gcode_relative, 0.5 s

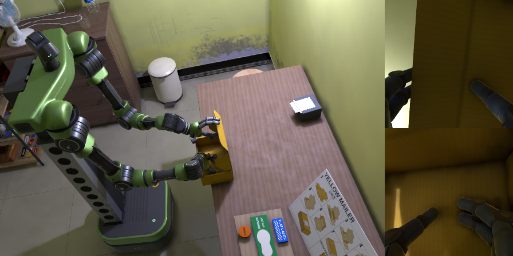R 605 -119 787, 44 26 -86, 16 -96 -21, 25, tips 0 -22 146, 12 21 147, -12 19 145. L 657 -58 1015, 99 -13 7, 7 -1 -100, 72, tips 0 40 145, 12 -49 147, -12 -47 146. Base. Camera 704 -1132 2339, -10 63 -77, 99 -4 -16

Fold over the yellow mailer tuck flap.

T1 G91 G1 X0.0 Y0.0 Z0.0 A0.0 B0.0 C0.0 S41.6
T2 G91 G1 X-19.4 Y0.8 Z-68.2 A1.8 B12.5 C0.2 S60.8
T2 M100 (thumb) 0.0 0.2 0.8
T2 M100 (index) 0.0 1.6 -0.3
T2 M100 (middle) 0.0 -1.1 -0.2
